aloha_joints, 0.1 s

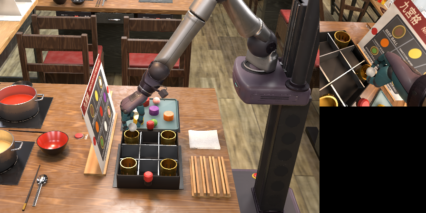R joints -29 45 -7 101 -63 -5 66, 561 245 117, -1 0 -100, 90 43 -1, 17, tips 15 24 125, 15 69 126, 6 44 69, -10 41 62, -21 40 56. Torso joints 700. Base. Camera 473 1589 1060, -1 -84 -54, -100 -1 3
[-0.514, 0.781, -0.118, 1.761, -1.104, -0.084, 1.145, 0.18, 0.015, 0.024, 0.125, 0.015, 0.069, 0.126, 0.006, 0.044, 0.069, -0.010, 0.041, 0.062, -0.021, 0.040, 0.056, 0.700, 0.000, 0.000, 0.000]

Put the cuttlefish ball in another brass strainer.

[-0.524, 0.798, -0.129, 1.744, -1.093, -0.091, 1.143, 0.03, 0.015, 0.027, 0.125, 0.015, 0.065, 0.125, 0.006, 0.043, 0.070, -0.010, 0.041, 0.062, -0.021, 0.040, 0.056, 0.700, 0.000, 0.000, 0.000]
